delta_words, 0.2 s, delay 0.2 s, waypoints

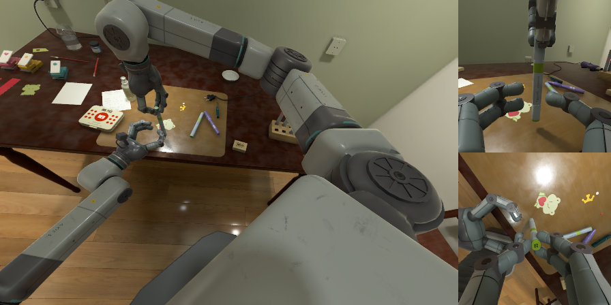R -181 416 413, 4 100 7, 48 -9 88, 3, tips 0 -12 145, 12 11 147, -12 6 146. L -196 493 399, 48 -1 88, 88 1 -48, 26, tips 0 22 129, 12 -21 130, -12 -21 130. Camera 581, 12 84 53, 99 -14 0

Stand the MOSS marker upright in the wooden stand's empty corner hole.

R right 90 up 20 away 10 tipaway 0 close 3t500508497i500492497m500495498 L left 20 near 38 close 1t500500500i500500500m500500500
